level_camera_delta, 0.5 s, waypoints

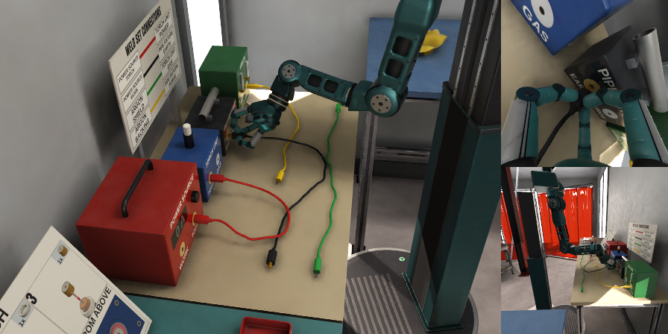R -89 891 1270, -75 64 18, -12 -39 92, 14, tips 0 -20 138, 6 4 132, -16 9 137. Base. Camera 943, -3 62 78, 100 5 0

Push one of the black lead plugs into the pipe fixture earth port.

R505497498501499504486t500512492i497498499m512489490 B500500500
